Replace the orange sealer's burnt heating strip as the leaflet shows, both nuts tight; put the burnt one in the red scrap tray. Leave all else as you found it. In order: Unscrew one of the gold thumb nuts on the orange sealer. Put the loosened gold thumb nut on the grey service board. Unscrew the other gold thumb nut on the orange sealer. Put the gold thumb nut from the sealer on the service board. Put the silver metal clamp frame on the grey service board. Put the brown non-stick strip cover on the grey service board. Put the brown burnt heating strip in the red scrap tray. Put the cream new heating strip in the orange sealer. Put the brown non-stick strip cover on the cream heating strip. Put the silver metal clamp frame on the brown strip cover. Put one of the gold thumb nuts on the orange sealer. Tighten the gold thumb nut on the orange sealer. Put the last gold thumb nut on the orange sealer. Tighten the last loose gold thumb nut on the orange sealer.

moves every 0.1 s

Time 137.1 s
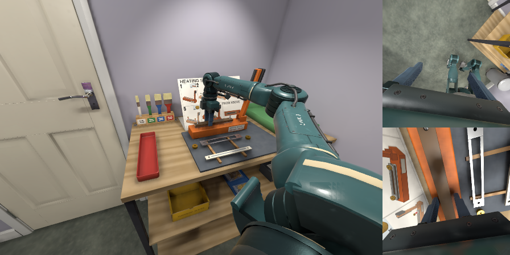C530 R521578399500600500532500405037e568530340 L402543232500600499574500567110e402498158 E458529

hold
R500500500500500500463
hold
hold
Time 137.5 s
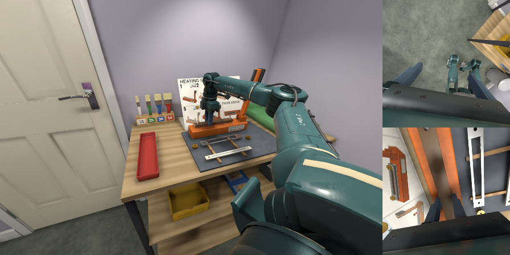C530 R521578399500600500532500405026e568530340 L402543232500600499574500567110e403498158 E458529

hold
hold
hold
R500492500
R500485500
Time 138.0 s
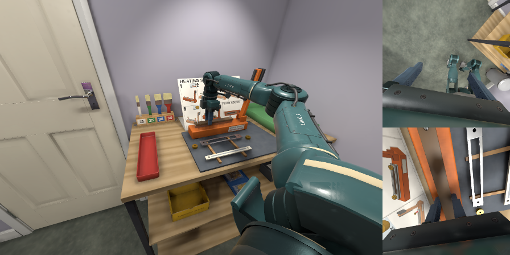C530 R521576399500600500532500405026e568530340 L402543232500600499574501567110e402498158 E458529

R499481500
R500481499
R503483492
R506487482
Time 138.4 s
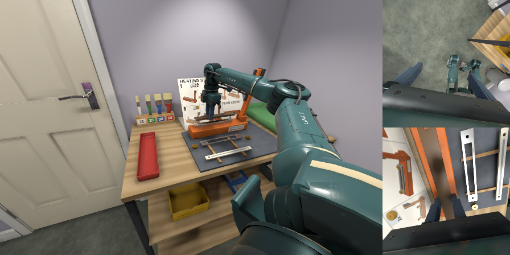C530 R521569397500600500532500405026e568528340 L402543232500600499574500567110e403498158 E458529

R510496468
R514504457
R516509451
R515510451
